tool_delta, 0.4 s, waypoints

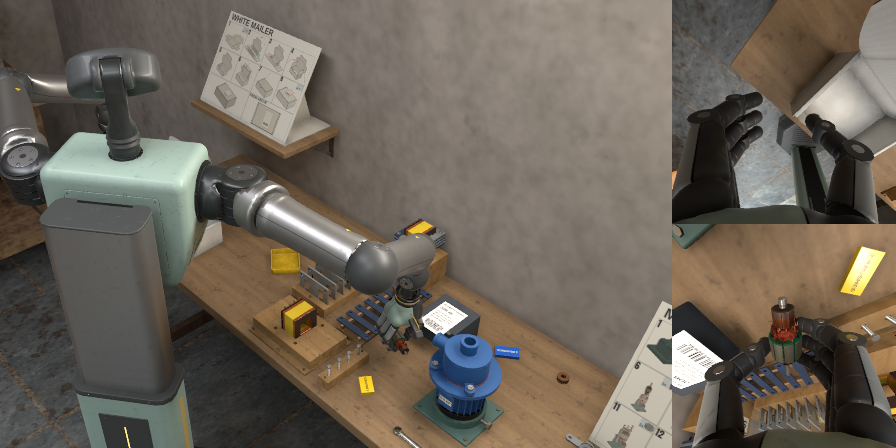R 176 1279 1311, -6 99 13, -93 -1 -37, 30, tips 0 -22 144, 23 20 146, 0 25 147, -23 20 146. L -629 1190 1896, 2 100 6, 99 -2 -10, 50, tips 0 35 145, 23 -32 146, 0 -33 147, -23 -33 147. Base. Camera 2160, 1 58 81, 100 -2 0

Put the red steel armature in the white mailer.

R353531463487503503485t500513496i500495498m500489497r500494498 L500500500500500500501t500500500i500499500m500500500r500500501 B500500500
